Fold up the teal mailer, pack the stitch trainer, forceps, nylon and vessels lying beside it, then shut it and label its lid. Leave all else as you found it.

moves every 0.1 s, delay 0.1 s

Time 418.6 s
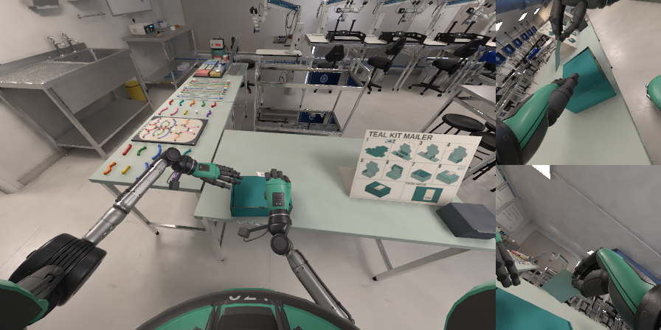C546 R519609346498543590499410543000t515541623i521553625m503550624r488549621l472550610e568602221 L470636354514599502402514485028t555396574i526360601m504347602r482355598l461378587e416587273 E500545

R501530499500499491500 Ll499499498
R500529499500499492500 Ll500499499
R500524498500499494500 Ll500500499
R500519497 Ll500499499
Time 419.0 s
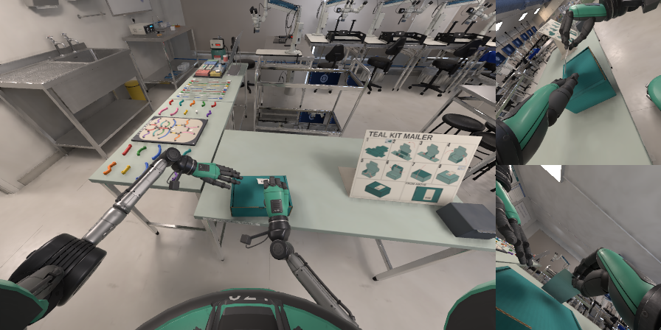C546 R519620346502543590489410543000t515541623i521553625m503550624r488549621l472550610e571602224 L470636354514599502402514485028t555396574i526360601m504347602r482355598l461379588e416587273 E500545

R500516497 Ll500499498
R500514497
R500513497 Ll499498497
R500512497 Ll499498497
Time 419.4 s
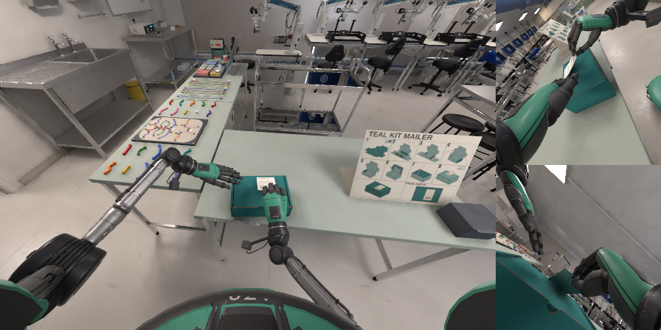C546 R519627344502543590486411543000t515541623i521553625m503550624r488549621l472550610e572602226 L470636354514599502402514485028t555396574i526360601m504347602r482355598l461379588e416587273 E500545

R500508498 Ll499498497
hold
R500500500
hold
